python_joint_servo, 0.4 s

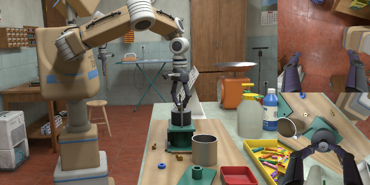R joints 116 28 -123 87 -70 23 34, 446 -287 198, 0 -1 -100, -37 93 0, 24, tips 0 -21 145, 0 19 146. L joints -40 138 -81 79 49 42 -134, 166 714 232, 0 0 -100, 0 -100 0, 126, tips 0 75 146, 0 -74 147. Torso joints 539. Base. Camera 117 -1365 470, 14 97 -19, 99 -15 -5
right.servo_j([2.019, 0.493, -2.155, 1.515, -1.227, 0.397, 0.596])
right.gripper.move(0.024)
right.move_thumb(0.000, -0.021, 0.145)
right.move_index(0.000, 0.019, 0.146)
left.servo_j([-0.697, 2.403, -1.408, 1.371, 0.858, 0.734, -2.336])
left.gripper.move(0.126)
left.move_thumb(0.000, 0.075, 0.146)
left.move_index(0.000, -0.074, 0.147)
torso.move(0.539)
base.move(0.000, 0.000, 0.000)

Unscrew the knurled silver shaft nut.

right.servo_j([2.061, 0.469, -2.240, 1.528, -1.153, 0.439, -0.296])
right.gripper.move(0.006)
right.move_thumb(0.000, -0.005, 0.140)
right.move_index(0.000, -0.001, 0.137)
left.servo_j([-0.697, 2.402, -1.407, 1.370, 0.858, 0.734, -2.336])
